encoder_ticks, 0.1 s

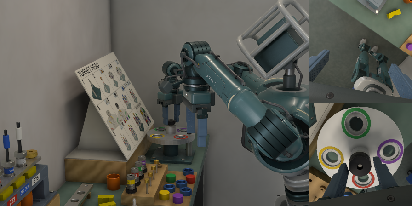R joints 112 67 -103 97 -81 96 -112, 452 -377 1136, 1 0 -100, -62 -78 0, 47. L joints 159 71 -116 118 129 -115 71, 279 320 1293, -1 0 -100, 34 -94 0, 110. Torso joints 483. Base. Camera 152 1551 1670, 18 -96 -23, -98 -18 -1
3325,2808,877,3150,1127,3142,773,47,3860,2858,727,3395,3515,739,2853,110,483,0,0,2048

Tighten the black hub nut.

3306,2809,901,3150,1119,3150,469,29,3860,2858,727,3395,3515,739,2853,110,483,0,0,2048
